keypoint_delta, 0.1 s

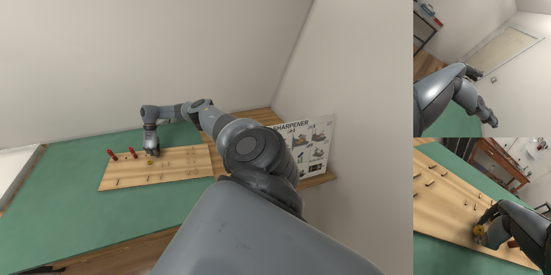R -269 613 446, 1 100 0, -4 0 -100, 9, tips 16 28 123, 25 63 125, 6 44 68, -13 40 60. L -516 131 -71, -25 2 97, 96 -11 26, 96, tips 17 13 122, 29 -106 123, 6 -107 125, -18 -107 121. Base. Head -57 48. Camera 1478, 0 74 67, 100 0 0

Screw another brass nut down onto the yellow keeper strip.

R500497500499500491500500509t503513497i499487496m500500498r500501498 L500500500 B500500500 E501500
